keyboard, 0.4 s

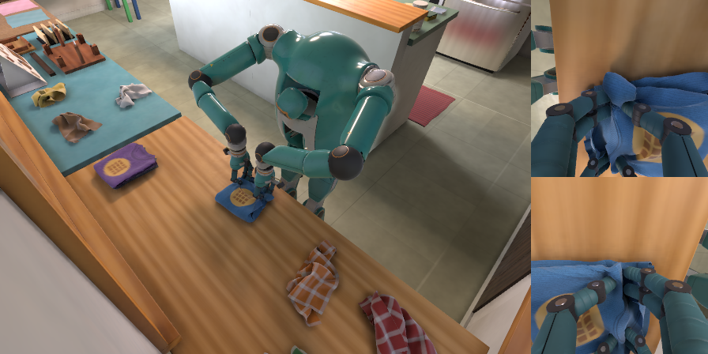R -96 960 847, 5 100 -4, 62 0 78, 8, tips 0 -12 143, 12 14 145, -12 12 145. L -11 960 771, -4 100 4, -63 1 -77, 10, tips 0 11 143, 12 -16 146, -12 -16 146. Base. Camera 1761, 0 74 67, 100 0 0

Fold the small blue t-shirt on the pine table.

R> r1 z22 thumb 0 -6 1 index 0 4 0 middle 0 6 1 L> z19 thumb 0 7 1 index 0 -2 1 middle 0 -1 0
